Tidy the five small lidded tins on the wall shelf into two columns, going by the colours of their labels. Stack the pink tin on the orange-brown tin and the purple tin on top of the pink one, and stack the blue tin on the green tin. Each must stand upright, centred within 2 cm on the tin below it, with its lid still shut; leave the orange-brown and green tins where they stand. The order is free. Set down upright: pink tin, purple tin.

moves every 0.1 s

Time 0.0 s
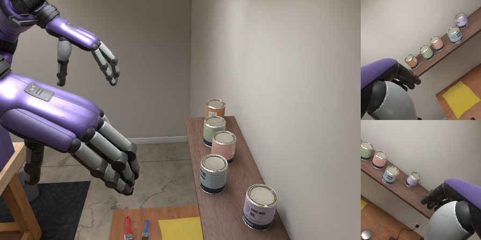C532 R451599357500600500600500507168t526481716i537682718m507683719r478684713l451681680e371582255 L412607497500600500400500493168t526518716i537318718m507317719r478316713l451319680e290587566

R497500499 L498500500t500499500i500501500m500501500r500501500l500501500
R498499492 L499504504500501497500t500491501i500509501m500509500r500509500l500506504
R499499480 L500513512500502494500t500488501i500514501m500512500r500512500l500508504
R500499471 L501522520499504491500t500484501i500514500m500512500r500512500e498528524
R500498468 L503527525499505488500t500487500i500512500m500512500r500512500
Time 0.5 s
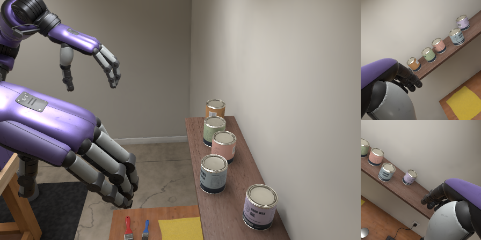C532 R451599349500600500600500507168t526481716i537682718m507683719r478684713l451681680e370585250 L414613502508600500400508497149t527506718i537332719m507328719r478328713l451327684e286595573

R500498467 L503529527499505486500t500487500i500512500m500512500r500512500
R500498469 L504528526498505486500t500487500i500513500m500512500r500512500l500502501
R500499470e504510489 L505527524498505487500t500487500i500512500m500512500r500512500
R500499473 L506526522499504488500t500495500i500505500m500512500r500512500
R500499476 L507525520499504488500t500496500i500504500m500505500r500505500l501504502e503550519
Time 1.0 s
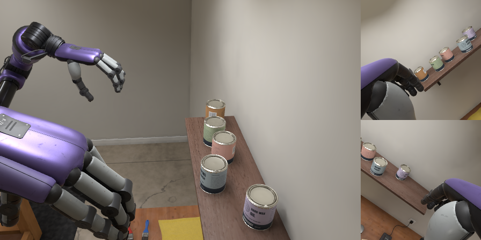C532 R452599331500600500600500507168t526481716i537682718m507683719r478684713l451681680e366590237 L421629516538592496408538506111t527487718i537350719m507349719r478349713l451330685e281632594

R500499481 L507524519500504489500t500501500i500501500m500499500r500504500l501511505e499547515
R499499490 L507520517500504490500t500493500i500505500m500499500l501518506e503541510
L507517514499503491500t500498500i500501500m500503500l500497499e507538507
L507516512499503492500t500493500i500504500l500497499
R498499501 L507516511500503491500t500501500i500499500l499501499
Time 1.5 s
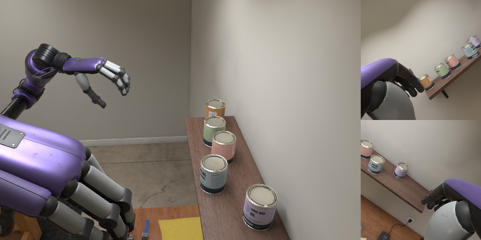C532 R453599327500600500600500507168t526481716i537682718m507683719r478684713l451681680e366591235 L427638524555583492418556511104t527483718i537353719m507351719r478351713l452338689e284669601

L509515509499502491500
L510515507499503491500t500503500
L513514507500503489500
L517515506499503487500e510548490
L522514503498504486500
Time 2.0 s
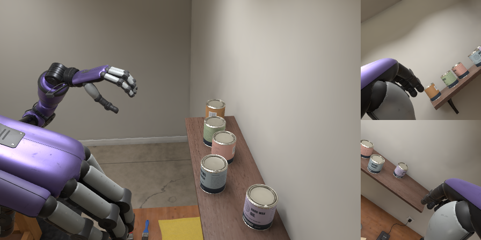C532 R453599327500600500600500507168t526481716i537682718m507683719r478684713l451681680e366591235 L438646528574566487435575514105t526484718i537352719m507352719r478351713l452347691e292707597

L528511497498504484500
L534507490499503483500
L538502481499502484500
L537497476499501486500e539515490
L531493476499501489500e549515486
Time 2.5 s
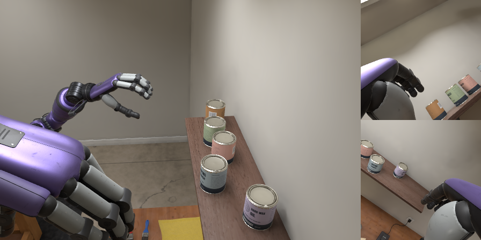C532 R453599327500600500600500507168t526481716i537682718m507683719r478684713l451681680e366591235 L460647520587546483457589516105t526484718i537352719m507352719r478351713l452347691e300722591

L525490477500500492500
L522489477500500493500
L521488476500500494500
L522488475501500495500
L523487473502500497500
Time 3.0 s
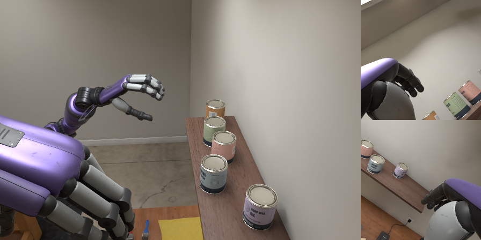C532 R453599327500600500600500507168t526481716i537682718m507683719r478684713l451681680e365591235 L475642507590542485461590519105t526484718i537352719m507352719r478351713l452347691e325726584

L524486472502499498500
L523485471502499498500
L523486469503499500500
L524485468504499501500
L525485467505498502500
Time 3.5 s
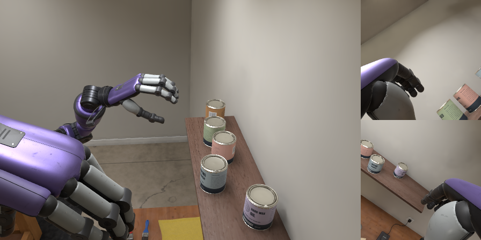C532 R453599327500600500600500507168t526481716i537682718m507683719r478684713l451681680e366591235 L490636490588547492456587524106t526484718i537352719m507352719r478351713l452347691e354720572

L526487466506498504500
L526487465507498505500
L526487465508497505500
L525488465508497506500
L526490464509497508500
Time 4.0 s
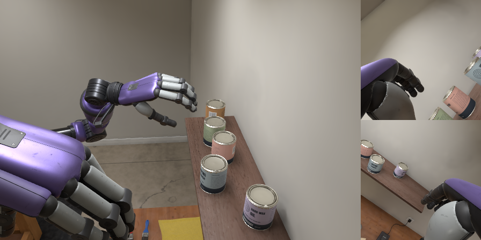C532 R453599327500600500600500507168t526481716i537682718m507683719r478684713l451681680e366591235 L505632472580560507442574533106t526484718i537352719m507352719r478351713l452347691e381702554

L527492464511497509500
L527494465512496510500
L525496467512496510500
L523498470512496509500
L522500473512497509500
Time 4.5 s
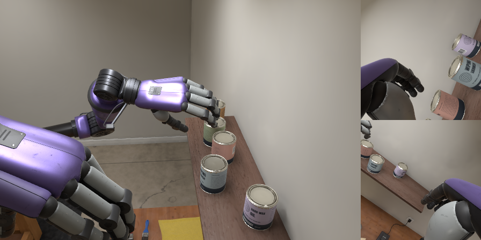C532 R453599327500600500600500507168t526481716i537682718m507683719r478684713l451681680e365591235 L520632454561573529423548542106t526484718i537352719m507352719r478351713l452347691e400675528

L520501476511497509500
L519503478511497508500
L519505478512498508500e509469458
L519506480512498508500e506467457
L517506482512498507500
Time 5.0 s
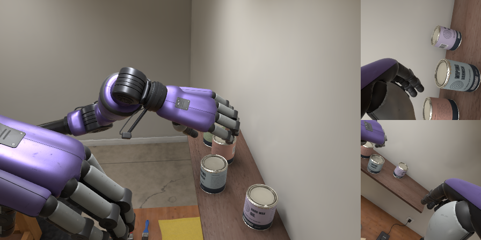C532 R453599327500600500600500507168t526481716i537682718m507683719r478684713l451681680e365591235 L531636443540576551412516545106t526484718i537352719m507352719r478351713l452347691e407651501

L515508484511498506500
L513507487510499504500
L509505492508500502500
L503503497504501500500
L499500502
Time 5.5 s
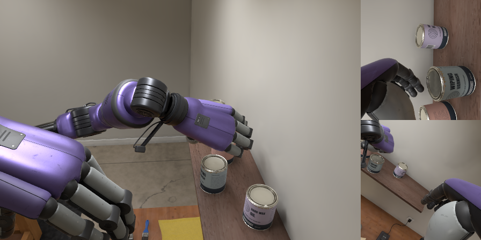C532 R453599326500600500600500507168t526481716i537682718m507683719r478684713l451681680e366591235 L536639436528571564410497543106t526484718i537352719m507352719r478351713l452347691e407640478

hold
L497498506499501497500
hold
hold
L499499498
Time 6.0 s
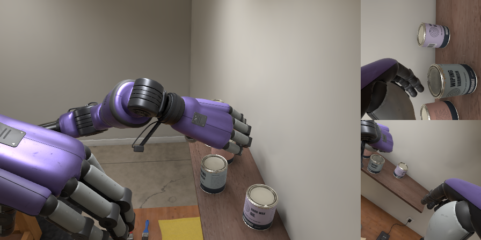C532 R453599327500600500600500507168t526481716i537682718m507683719r478684713l451681680e366591235 L536639438532571563410501544106t526484718i537352719m507352719r478351713l452347691e407642482

hold
R496498500
hold
R496498500
hold
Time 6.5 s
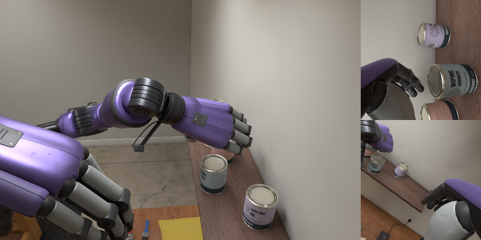C532 R452598327500600500600500507168t526481716i537682718m507683719r478684713l451681680e365591234 L536639438531571563410500544106t526484718i537352719m507352719r478351713l452347691e407642481

hold
L500506504t500499500i500501500m500501500r500501500l500501500
L502512511
L505519519
L507521523
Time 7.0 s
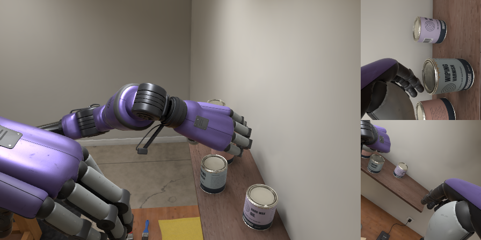C532 R452599327500600500600500507168t526481716i537682718m507683719r478684713l451681680e365591234 L538645443532570564410501544104t526483718i537353719m507353719r478352713l452348691e408646486

L507521520
L505517516
L503513511500500501500
L502509508t500496500i500504500m500504500r500504500l500505500
L500505505t500488500i500512500m500512500r500512500l500513500
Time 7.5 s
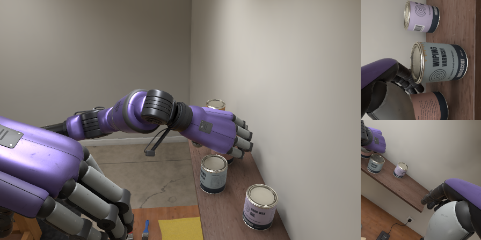C532 R452599327500600500600500507168t526481716i537682718m507683719r478684713l451681680e365591234 L542654451531571564410500544100t527481718i537355719m507355719r478354713l452352691e409653493

L499503503t500488500i500512500m500512500r500512500l500513500
Lt500489500i500512500m500512500r500512500l500512500
L498499500t500491500i500499500m500512500r500512500l500513500
Lt500502500i500501500m499500500r500505500l500503500
Lt500491499i500505499m500501499
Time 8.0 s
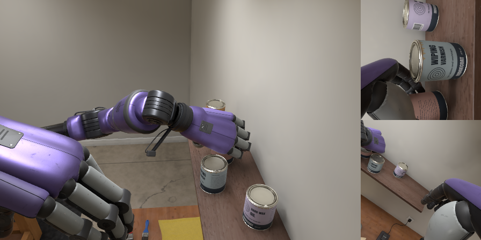C532 R452599327500600500600500507168t526481716i537682718m507683719r478684713l451681680e365591234 L542654452531571564410500544080t527472718i537364720m507367720r478371713l452370691e409654493

Lt501479497i500512499m500504498
Lt502470495i500515498m501507498
Lm500507498
R498499500 Lt501470495i499519498m500511498r500503500l500503500
Lm500512498
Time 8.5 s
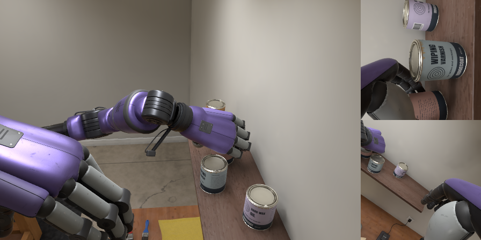C532 R452599327500600500600500507168t526481716i537682718m507683719r478684713l451681680e365591234 L542654452531571563410500544077t527469718i537365720m507366719r478371713l452368691e409654494

L497498498r500503500l500503500
L496497499i499519497r500504499
hold
hold
L498485499
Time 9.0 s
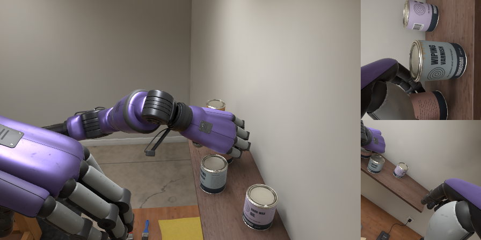C532 R452599327500600500600500507168t526481716i537682718m507683719r478684713l451681680e365591235 L542654452531571563410500544077t527470718i537366720m507367720r478373712l452369691e409654494

L498473499
L497466497e498473472
L496468497
L497478498
hold
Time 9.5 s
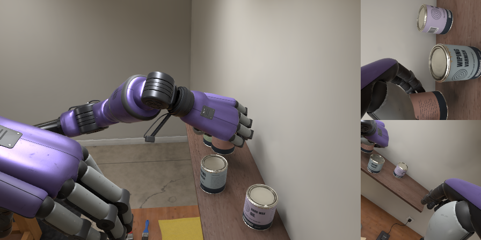C532 R452598326500600500600500507168t526481716i537682718m507683719r478684713l451681680e365591234 L542641450530571563410499544077t527470718i537366720m507367720r478373712l452369691e407643487

hold
hold
L500487499
L500473498
L500460503
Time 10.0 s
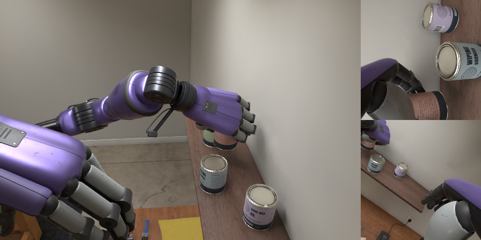C532 R453599327500600500600500507168t526481716i537682718m507683719r478684713l451681680e365591235 L544637452530571564410499544077t527470718i537366720m507367720r478373712l452369691e406639484

L499457512
L498461528
L497469541
L496479550
L494485553t500469494r500502500
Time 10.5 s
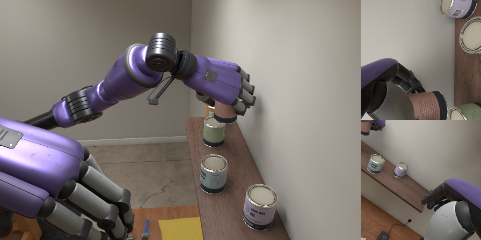C532 R453599327500600500600500507168t526481716i537682718m507683719r478684713l451681680e365591234 L544618471531571564410500544077t527470718i537366720m507367720r478373712l452369691e402628485

L493491551
L492493549e497496513
L492496548e496496511
L492498548e498499509
L494504550e499503508
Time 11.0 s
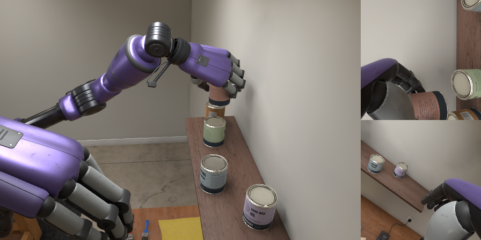C532 R452598327500600500600500507168t526481716i537682718m507683719r478684713l451681680e365591234 L542617498533570564411501545077t527470718i537366720m507367720r478373713l452369691e400632508

L495509550e500506508
L496515542e501509506
L497518531e503510502
L498517515e505508494
L498513503
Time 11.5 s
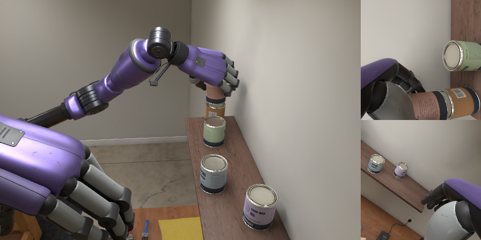C532 R453598327500600500600500507168t526481716i537682718m507683719r478684713l451681680e365591235 L541626517532571563411501545077t527470718i537366720m507367720r478373713l452369691e397641524

L498509497t499469494
L497507497
hold
L498501501t499477496i500514498m501508498
Lt500492499i500505499m500503499r500501500
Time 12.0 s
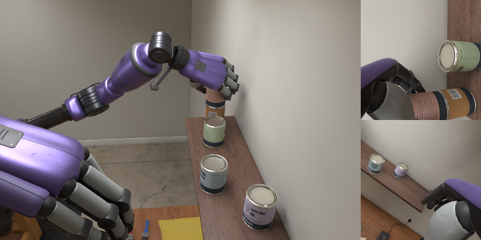C532 R452599327500600500600500507168t526481716i537682718m507683719r478684713l451681680e365591234 L541630516531570564410500544077t526470718i537366720m507367720r478373713l452369691e398643525

L497500499t500501500i500499500m500499500r500499500l500499500
Lt500502500i500498500m500498500r500498500l500497500
Lt500503500i500497500m500497500r500496500l500496500
Lt501503500i500496500m500496500r500496500l500495500
Lt501511500i500489500m500489500r500483500l501488500
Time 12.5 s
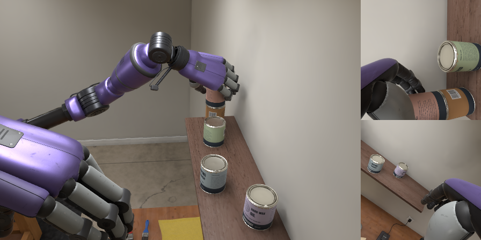C532 R452599327500600500600500507168t526481716i537682718m507683719r478684713l451681680e365591234 L541630516531571564410500544086t527474718i537362720m507362720r478368713l452364691e398644525

Lt500512500i500489500m500488500r500482500l501486500
Lt500509500
hold
Ll499496500
Ll499496500
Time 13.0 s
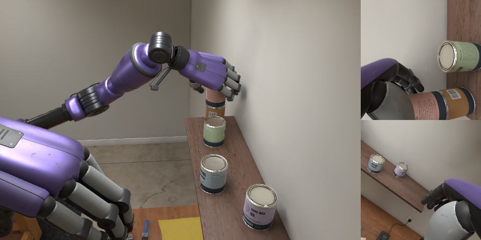C532 R452599327500600500600500507168t526481716i537682718m507683719r478684713l451681680e365591234 L541630516531571564410500544107t527485718i537352720m507351720r478351713l452349691e398644525

Lm500500499
Lt500499500
hold
L497497497
L494491489
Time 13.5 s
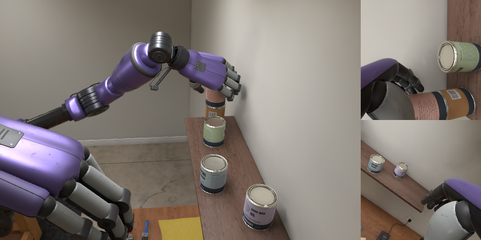C532 R452599327500600500600500507168t526481716i537682718m507683719r478684713l451681680e365591234 L541629515531571564410500544106t527484718i537352720m507351719r478351713l452348691e398643525

L491486480499499500500
L489485471496497500500
L488488467492495499500
L490491470488493499500
L492494475486492499500
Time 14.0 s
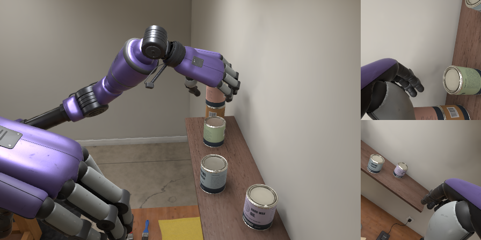C532 R452599326500600500600500507168t526481716i537682718m507683719r478684713l451681680e365591234 L536624500527579555407507535106t527484718i537352720m507351719r478351713l452348691e399639517

L493496478486492499500
L493498476486492499500
L493498475486491499500
L492497474486491499500
L491497474486492499500
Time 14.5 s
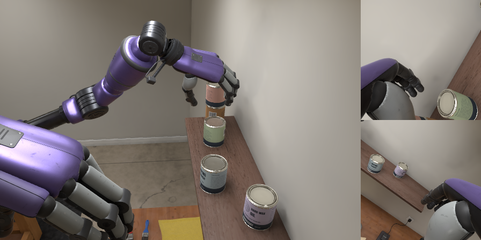C532 R452599327500600500600500507168t526481716i537682718m507683719r478684713l451681680e365591235 L533623485521592534402517515106t527484718i537352720m507351719r478351713l452348691e401638510

L491498476486492499500e505494478
L492498477486492499500
L492497477486492500500
L492497475486492500500
L492498475486492499500
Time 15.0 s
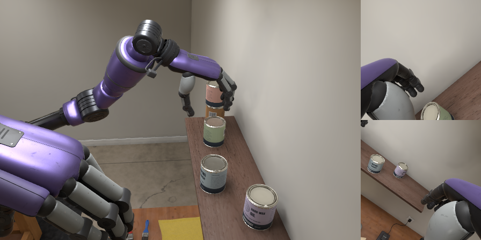C532 R452599327500600500600500507168t526481716i537682718m507683719r478684713l451681680e365591235 L529623470519598510402520493106t527484718i537352720m507351719r478351713l452348691e403639507

L491499475486492499500
L492500476486492500500
L493501477486492501500
L493502476485492501500e505503483
L493504474486492500500e503503491
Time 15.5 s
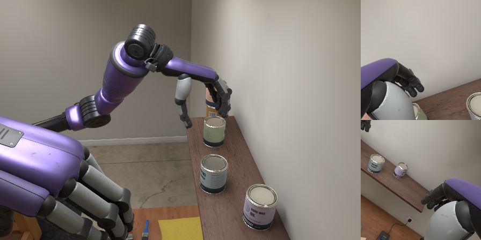C532 R452599327500600500600500507168t526481716i537682718m507683719r478684713l451681680e365591235 L526624456522596485406517470106t527484718i537352720m507351719r478351713l452348691e405645505

L493504475486493500500e502502495
L493503477486493500500e501501497
L494504477485493501500e502502494
L494506476485493501500e505509489
L495507476485493500500e506515489
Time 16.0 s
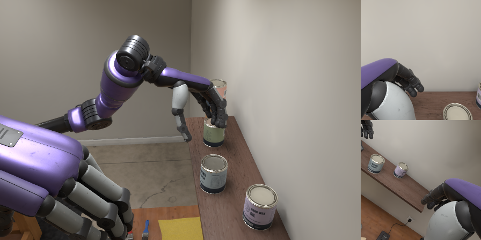C532 R452598327500600500600500507168t526481716i537682718m507683719r478684713l451681680e365591235 L523627441529588463413508451106t527484718i537352720m507351719r478351713l452348691e405651508

L495508476486493500500e504511494
L496509478488494501500e503507494
L497507481493497501500e504505488
L497507485e504502486
L498504491500501501500e503502488
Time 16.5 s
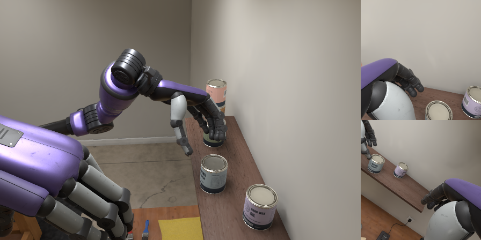C532 R452598327500600500600500507168t526481716i537682718m507683719r478684713l451681680e365591235 L523632430533582453418501443106t527484718i537352720m507351719r478351713l452348691e406656508

hold
hold
hold
hold
L501506495t500499500i500501500m500501501r500501500l500501500
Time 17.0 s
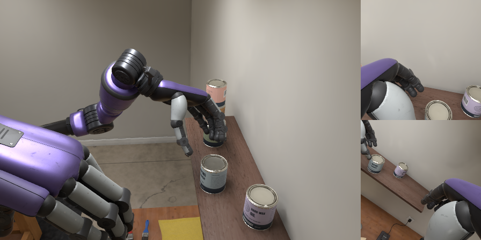C532 R452598327500600500600500507168t526481716i537682718m507683719r478684713l451681680e365591235 L523632430533582453417500444106t527484718i537352720m507351719r478351713l452348691e406656508

L504514489t500497500m500501500
L507522485t499500500i500499500m501500500e502504495
L509525484t499500500i500501500m500501500e502505495
L508523487499500500500e504509490
L506520488
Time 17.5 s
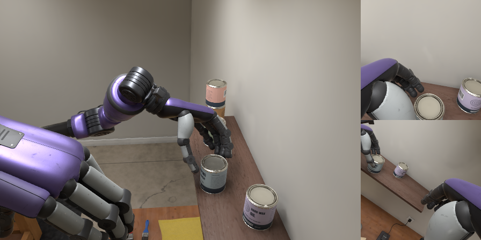C532 R453599327500600500600500507168t526481716i537682718m507683719r478684713l451681680e365591234 L528644423532582453417500444104t526483718i537353720m507353719r478352713l452349691e407660507

L504515490
L502513491t500496500i500504500m500504500r500504500l500505500
L500507494t500488500i500512500m500512500r500512500l500512500
L499503497m500512500r500512500l500512500
Lt500489500i500512500m500512500r500512500l500512500
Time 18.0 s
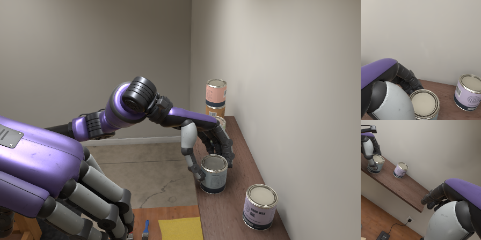C532 R452599327500600500600500507168t526481716i537682718m507683719r478684713l451681680e365591234 L530650419532582453417500444082t526473718i537364720m507364719r478363713l452361691e408663505

Lt500491500i500512500m500512500r500512500l500512500
Lt500502500i500501500m500501500r500506500l500505500
Lt501491499i500504499m500501499
Lt501478496i500508498m500503498
Lt502468495i499514498m501507498
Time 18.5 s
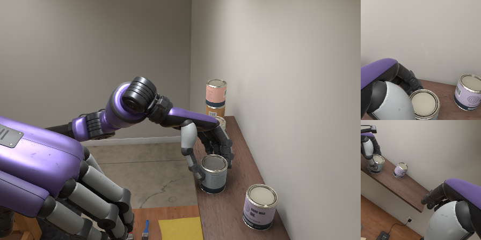C532 R452599327500600500600500507168t526481716i537682718m507683719r478684713l451681680e365591234 L530650419532582452417500444078t526470717i537367719m507366719r478371713l452368691e408664505

L498497500t502471495i499515498
L498489502t502470495i499519497m501512498r500503500l500503500
L499480505
L498473512500498500500
L497471517500496500500
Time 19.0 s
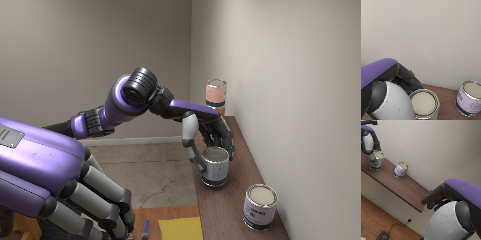C532 R453599327500600500600500507168t526481716i537682718m507683719r478684713l451681680e365591234 L531644422532582453418499443077t526470717i537367720m507366720r478374713l452370691e408659504

L497476517500494499500
L498484513500493499500
L498494506
hold
hold
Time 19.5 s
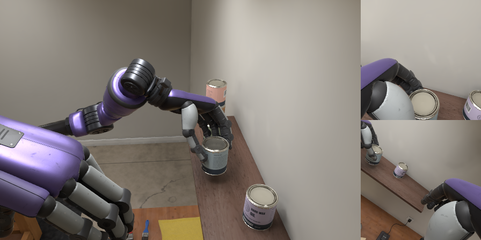C532 R453599327500600500600500507168t526481716i537682718m507683719r478684713l451681680e365591234 L531637427536582455423499437077t526470718i537367720m507366720r478374713l452370691e407654504

hold
hold
hold
L497497500
L497497500
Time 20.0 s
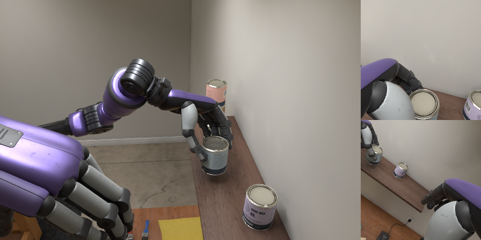C532 R452598327500600500600500507168t526481716i537682718m507683719r478684713l451681680e365591234 L531637428536582455423500437077t526470718i537367720m507366720r478374713l452370691e407654504

hold
hold
hold
L497493507500496500500e501494490
L498489514500491500500e500489489
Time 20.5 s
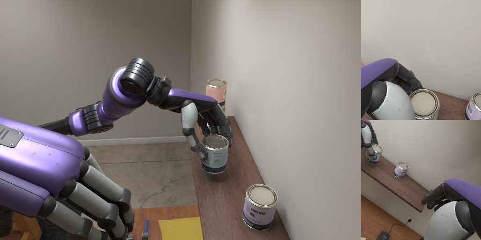C532 R453599327500600500600500507168t526481716i537682718m507683719r478684713l451681680e365591234 L531636430538582457426500433077t526470718i537367720m507366720r478374713l452370691e407654504

L498484521500487500500e499483488
L499481525501485500500
L499479528501484500500
L499479528501483500500
L500479528501482500500
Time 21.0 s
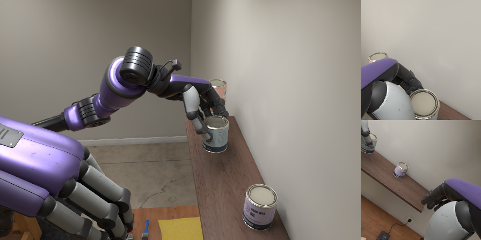C532 R452599327500600500600500507168t526481716i537682718m507683719r478684713l451681680e365591235 L533626446550582470449499414077t526470718i537367720m507366720r478374713l452370691e405644501

L500480527501482500500
L499481527501483500500t504470495m500512497
L499482529501483500500
L500483530502482500500
L500486531502482499500
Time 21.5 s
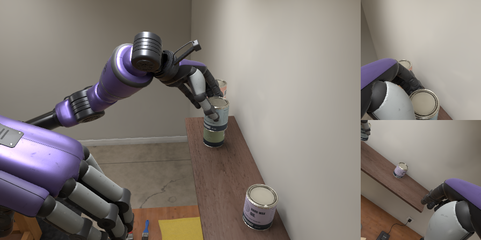C532 R452599327500600500600500507168t526481716i537682718m507683719r478684713l451681680e365591235 L535617463555583487480499402077t527470718i537367720m506367720r478374713l452370691e403630491

L499492530502482499500
L500498531501482498500
L500506529501485498500
L499513524502489499500
L498516516502493499500
